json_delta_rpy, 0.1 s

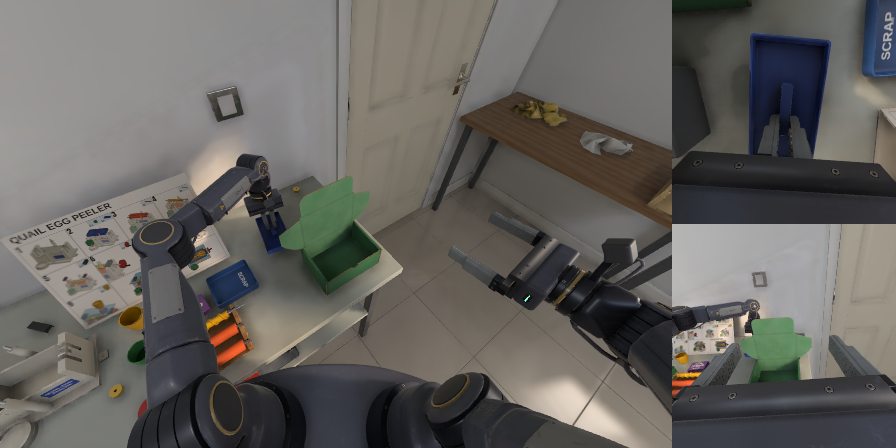R 319 -243 1200, 78 61 -12, 62 -79 0, 110. L 619 225 870, -14 -7 -99, -43 90 0, 11. Base. Camera 50 0 1552, 64 0 -77, 0 -100 0

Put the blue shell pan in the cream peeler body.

{"left": {"position": {"x": -3.0, "y": 2.0, "z": 22.8}, "rotation": {"roll": 0.0, "pitch": 0.0, "yaw": 1.2}, "grip": 0.07}}
